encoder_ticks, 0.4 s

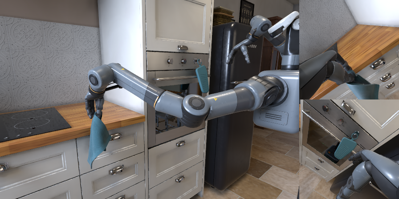R joints 119 91 -59 119 -71 101 -120, 343 -130 1216, 0 0 -100, 100 0 0, 96, tips 17 -13 122, 29 106 123, 6 107 125, -18 107 121. L joints 25 74 14 62 76 -76 -23, 550 689 984, 11 -2 -99, -99 0 -11, 0, tips 16 -35 125, 24 -50 125, 6 -51 125, -13 -48 121. Torso joints 553. Camera -194 946 1201, 79 -58 -19, -60 -80 -1
3406,3078,1382,3403,1238,3197,682,96,17,-13,122,29,106,123,6,107,125,-18,107,121,2336,2885,2210,2759,2914,1179,1781,0,16,-35,125,24,-50,125,6,-51,125,-13,-48,121,553

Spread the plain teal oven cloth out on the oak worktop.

3406,3078,1383,3403,1238,3197,682,96,17,-13,122,29,106,124,6,107,125,-18,107,121,2336,2885,2210,2759,2914,1179,1781,0,19,-54,120,23,-42,122,6,-48,123,-12,-49,121,553
